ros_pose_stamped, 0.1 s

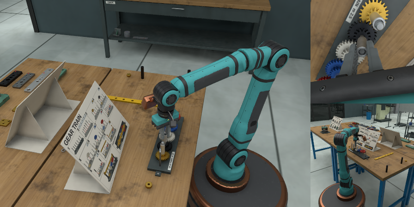R 342 339 960, 0 0 -100, 56 83 0, 18. Base. Camera 13 1190 1818, 32 -73 -60, -91 -40 0
pose: {position: {x: 0.3415, y: 0.3391, z: 0.9602}, orientation: {x: -0.294, y: -0.956, z: 0.000, w: 0.000}}
gripper: {position: 0.0176}
base: {forward: 0.0000, left: 0.0000, turn_left: 0.000}

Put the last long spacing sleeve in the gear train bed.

pose: {position: {x: 0.3413, y: 0.3391, z: 0.9464}, orientation: {x: -0.294, y: -0.956, z: 0.000, w: 0.001}}
gripper: {position: 0.0336}
base: {forward: 0.0002, left: 0.0001, turn_left: 0.000}
